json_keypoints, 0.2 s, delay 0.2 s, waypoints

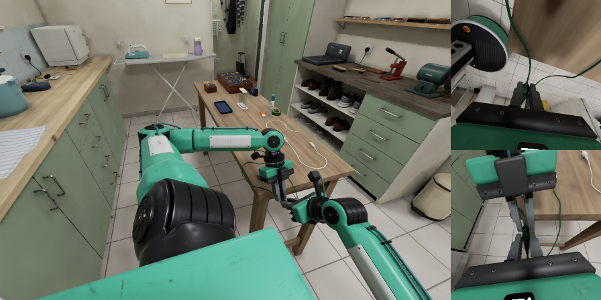R 402 414 36, -12 73 -67, 98 19 3, 17. L 397 449 31, 8 -44 -89, 98 18 0, 15. Camera 80 87 567, 24 76 -60, 95 -30 0
{"right": {"points": [416.3, 325.8, 116.6, 383.7, 410.4, 35.7, 420.2, 417.3, 36.8]}, "left": {"points": [386.6, 502.3, 138.1, 413.6, 452.6, 30.9, 379.6, 446.4, 30.7]}}

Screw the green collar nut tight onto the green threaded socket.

{"right": {"points": [436.9, 328.7, 113.5, 395.1, 413.1, 38.4, 414.2, 415.3, 33.0]}, "left": {"points": [386.8, 502.1, 138.4, 406.4, 450.8, 31.3, 386.7, 447.5, 31.1]}}
